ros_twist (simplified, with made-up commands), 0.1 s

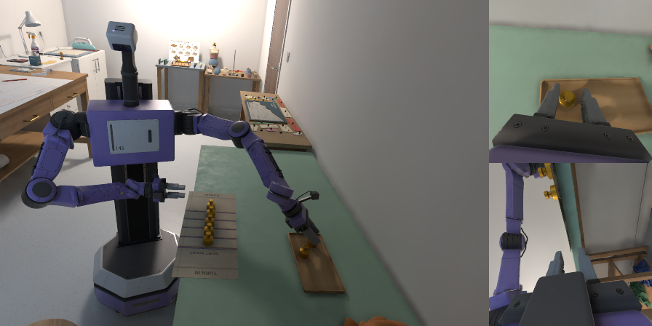R 260 175 1, 32 95 0, 0 0 -100, 30. L 713 551 49, 36 61 -71, 86 -50 0, 42. Base. Camera 1341 -47 715, -81 38 -45, 37 92 11

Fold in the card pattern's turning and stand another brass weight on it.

right_twist: {linear: {x: 0.000, y: 0.000, z: 0.000}, angular: {x: 0.00, y: 0.00, z: 0.00}}
right_gripper: {position: 0.030}
left_twist: {linear: {x: 0.000, y: 0.000, z: 0.000}, angular: {x: 0.00, y: 0.00, z: 0.00}}
left_gripper: {position: 0.002}
cmd_vel: {linear: {x: 0.000, y: 0.000}, angular: {z: 0.00}}
